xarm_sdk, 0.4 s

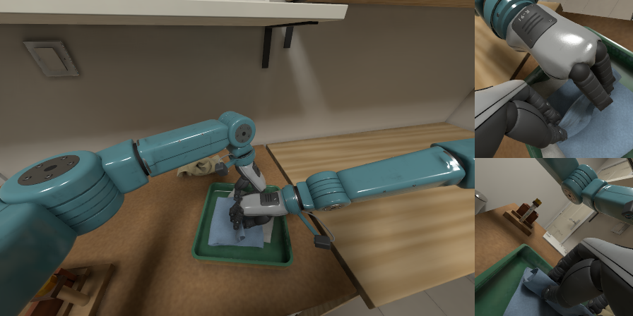R 441 -65 55, 12 44 -89, 24 86 46, 0, tips 13 37 125, 20 50 125, 5 51 127. L 521 -88 55, 11 40 -91, 25 87 42, 0, tips 15 -37 125, 21 -52 126, 5 -51 126. Base. Head -12 38. Camera 233 -18 439, 77 -16 -62, -21 -98 0
right.set_servo_cartesian([441.2, -65.4, 54.9, 152.9, -0.1, 164.4])
right.set_gripper_position(0)
right.move_thumb(13.1, 36.6, 124.8)
right.move_index(19.9, 50.3, 125.1)
right.move_middle(4.5, 50.6, 126.8)
left.set_servo_cartesian([520.8, -88.3, 54.7, 155.5, -0.4, 164.2])
left.set_gripper_position(0)
left.move_thumb(14.9, -37.4, 125.2)
left.move_index(21.4, -51.5, 126.0)
left.move_middle(4.5, -51.3, 125.7)
base.move(0.0, 0.0, 0.0)
head.move(-12.0, 38.1)

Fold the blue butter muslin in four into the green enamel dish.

right.set_servo_cartesian([439.1, -75.6, 48.0, 152.1, -0.1, 164.3])
right.move_thumb(19.3, 69.3, 110.2)
right.move_index(19.5, 31.3, 115.6)
right.move_middle(5.2, 36.4, 119.8)
left.set_servo_cartesian([518.6, -98.0, 48.1, 154.3, -0.4, 164.2])
left.set_gripper_position(5)
left.move_thumb(18.5, -70.1, 110.1)
left.move_index(18.8, -30.5, 116.0)
left.move_middle(4.9, -40.8, 119.9)
base.move(0.0, -0.2, 0.0)
head.move(-12.1, 38.1)
